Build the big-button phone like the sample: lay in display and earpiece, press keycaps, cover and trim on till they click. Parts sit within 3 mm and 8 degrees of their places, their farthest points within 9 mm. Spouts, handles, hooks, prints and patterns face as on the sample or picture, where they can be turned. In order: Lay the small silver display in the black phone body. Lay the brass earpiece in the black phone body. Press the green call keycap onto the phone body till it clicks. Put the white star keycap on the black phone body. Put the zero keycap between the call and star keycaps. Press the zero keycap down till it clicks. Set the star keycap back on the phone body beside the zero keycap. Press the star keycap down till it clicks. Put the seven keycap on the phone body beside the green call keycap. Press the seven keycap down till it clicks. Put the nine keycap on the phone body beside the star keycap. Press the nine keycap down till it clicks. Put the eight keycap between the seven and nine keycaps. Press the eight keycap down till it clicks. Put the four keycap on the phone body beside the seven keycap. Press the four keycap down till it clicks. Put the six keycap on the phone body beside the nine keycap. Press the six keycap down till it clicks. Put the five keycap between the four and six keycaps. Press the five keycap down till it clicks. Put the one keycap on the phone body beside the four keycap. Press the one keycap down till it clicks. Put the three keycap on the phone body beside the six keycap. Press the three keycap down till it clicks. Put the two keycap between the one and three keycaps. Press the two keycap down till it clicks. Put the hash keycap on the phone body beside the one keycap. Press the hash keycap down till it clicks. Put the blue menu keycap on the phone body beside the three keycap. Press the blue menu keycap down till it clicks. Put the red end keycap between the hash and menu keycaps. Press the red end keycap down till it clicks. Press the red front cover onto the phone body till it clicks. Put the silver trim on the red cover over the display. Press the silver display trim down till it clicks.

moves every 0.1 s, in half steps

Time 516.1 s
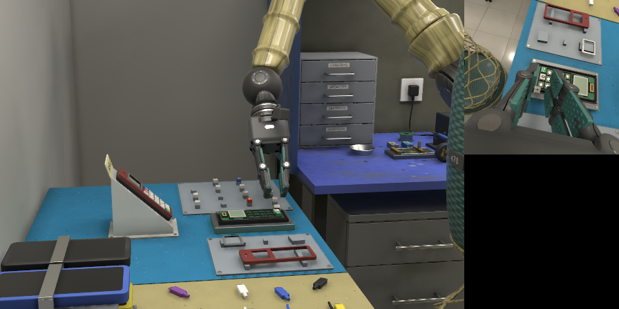C515 R521595558510575435401505491021e557462664

R500500502494494507500
R500500502497496505500
R500500502497498504500
R502498500500498502500
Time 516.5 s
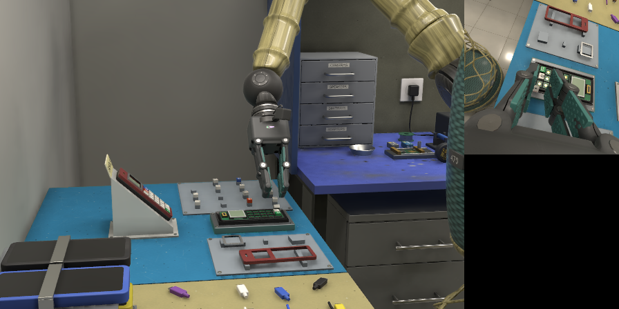C515 R521595558509574433401500487021e557464668

hold
R500500498
hold
hold
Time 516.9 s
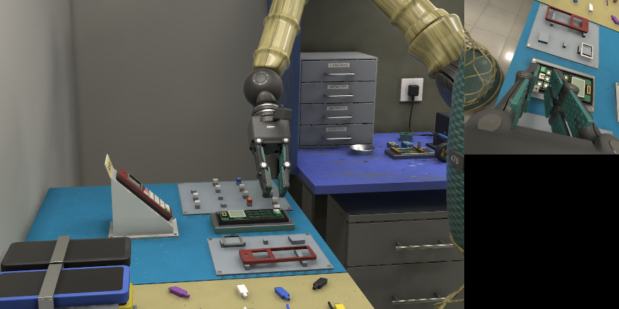C515 R521595558509574433401500487021e558464667

R503508495e491504494
R506516489e483510492
R504520489e482514496
R504516493e486514499
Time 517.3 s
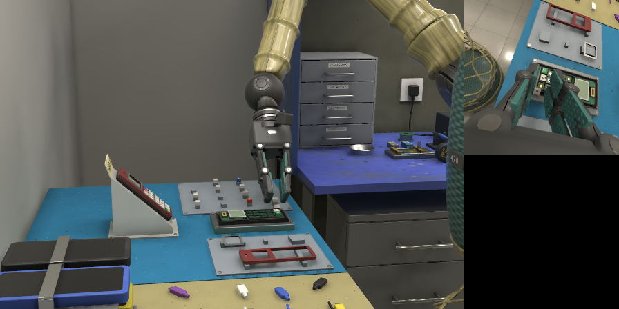C515 R522598557509574433401500487021e555466666

R503510496e490510500
R500506498e494506501
R500504500e498504502
Re500502500
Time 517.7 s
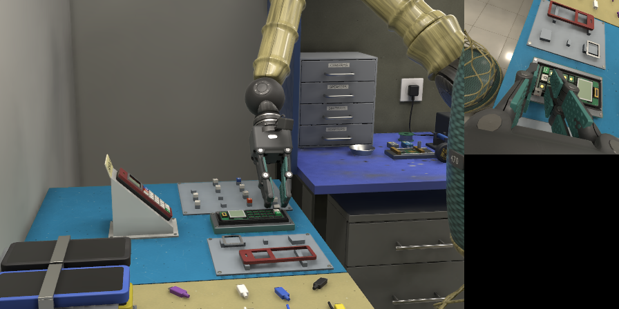C515 R522600556509574433401500487021e553467666

hold
hold
R500500498500500500488
hold
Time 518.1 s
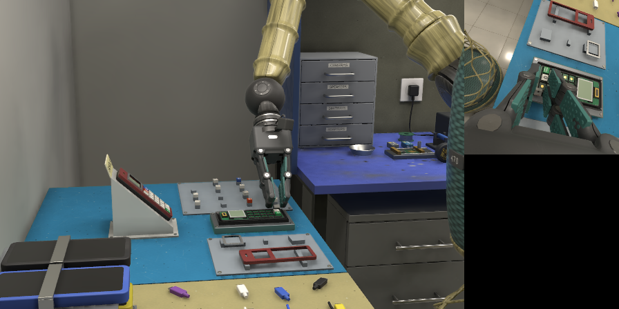C515 R522600556509574433401500487011e553467666

hold
hold
hold
R500498500500500500497
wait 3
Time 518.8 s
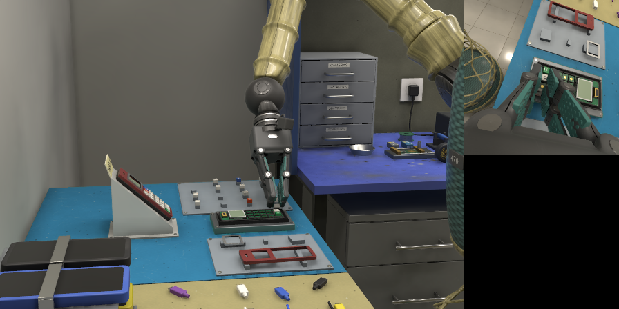C515 R522600556509574433401500487011e553467667

R500496500
R500488502
R499478504
R501470504
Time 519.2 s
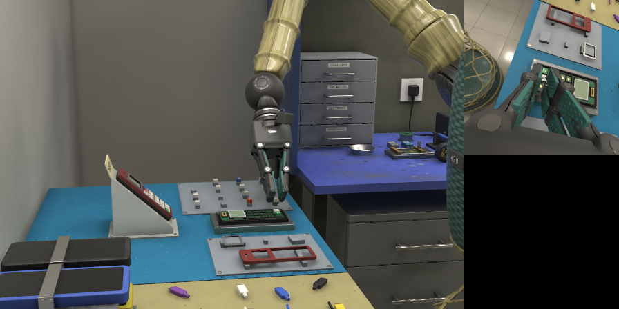C515 R522596557509574433401500487011e556465667

R502478502
hold
hold
hold
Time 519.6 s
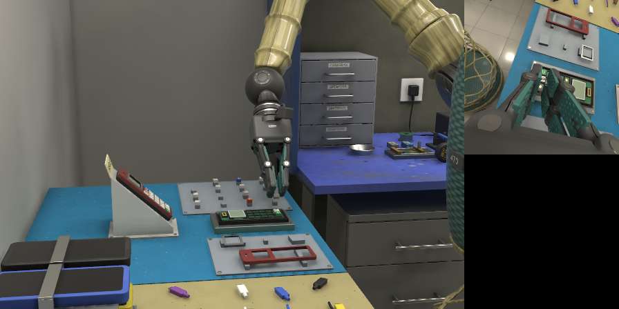C515 R522595557509574433401500487011e558463667

hold
hold
hold
R498500498502502500500
R500500498504506501500
